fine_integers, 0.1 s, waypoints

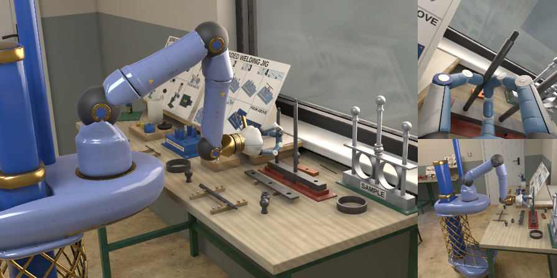R 621 3 125, 100 3 -5, 3 -100 -3, 5, tips 0 -17 132, 6 5 133, -5 5 132. Base. Camera -398 -1481 710, 44 84 -31, 88 -47 -5
62082,349,12535,-22523,18,-21322,490,0,-1676,13234,570,494,13252,-486,509,13228,0,0,0

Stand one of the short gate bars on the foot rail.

62118,353,12375,-22553,27,-21276,123,0,-276,12326,-1025,-656,11651,1035,-585,11654,7,-2,0
